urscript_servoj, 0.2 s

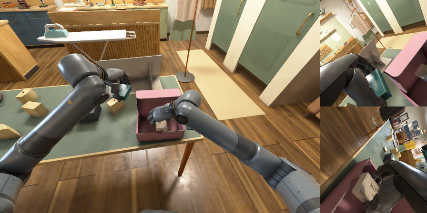R joints 34 35 -44 117 55 -66 -42, 518 21 121, 40 5 -91, -15 99 -1, 51, tips 17 12 124, 26 79 125, 6 79 124, -15 71 121. L joints 24 49 -16 134 35 -85 39, 552 185 285, 21 -4 -98, -96 19 -21, 71, tips 18 -2 124, 27 -89 125, 6 -90 125, -16 -90 121. Torso joints 669. Base. Head 3 46. Camera 131 4 625, 70 3 -72, 5 -100 0
servoj([0.5851, 0.6146, -0.7756, 2.0420, 0.9588, -1.1449, -0.7272]) # right
rq_move(120) # right
set_thumb([0.017, 0.012, 0.124]) # right
set_index([0.026, 0.079, 0.125]) # right
set_middle([0.006, 0.079, 0.124]) # right
set_ring([-0.015, 0.071, 0.121]) # right
servoj([0.4220, 0.8615, -0.2810, 2.3411, 0.6159, -1.4915, 0.6796]) # left
rq_move(67) # left
set_thumb([0.018, -0.002, 0.124]) # left
set_index([0.027, -0.089, 0.125]) # left
set_middle([0.006, -0.090, 0.125]) # left
set_ring([-0.016, -0.090, 0.121]) # left
set_torso([0.669])
set_base([0.000, 0.000, 0.0000])
set_head([0.0496, 0.7980])

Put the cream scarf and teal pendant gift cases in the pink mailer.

servoj([0.6131, 0.5799, -0.7931, 1.9234, 0.9867, -1.1050, -0.7886]) # right
rq_move(159) # right
set_thumb([0.018, 0.023, 0.123]) # right
set_index([0.026, 0.071, 0.124]) # right
set_middle([0.006, 0.075, 0.124]) # right
servoj([0.4218, 0.8616, -0.2804, 2.3431, 0.6165, -1.4929, 0.6804]) # left
rq_move(107) # left
set_thumb([0.019, -0.014, 0.124]) # left
set_index([0.027, -0.082, 0.125]) # left
set_middle([0.006, -0.087, 0.125]) # left
set_ring([-0.017, -0.088, 0.121]) # left
set_base([0.000, 0.000, 0.0001])
